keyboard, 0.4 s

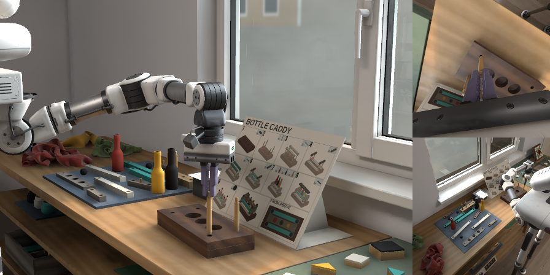R 6 386 1403, -1 100 0, -95 0 30, 6. Base. Camera 538, 0 18 98, 100 0 0

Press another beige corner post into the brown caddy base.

> f16 x6
